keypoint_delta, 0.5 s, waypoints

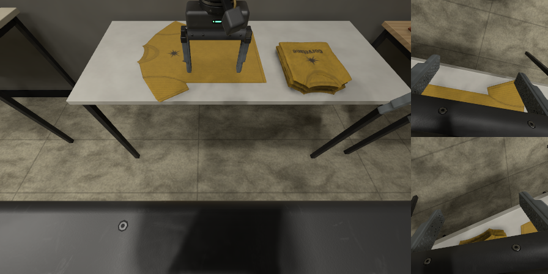R 523 338 267, -27 95 14, -96 -28 3, 110. L 21 248 341, 0 100 0, -100 0 0, 110. Base. Head 0 60. Camera 573, 0 87 50, 100 0 0

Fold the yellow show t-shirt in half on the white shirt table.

R515575515408495548445419511 L500500500
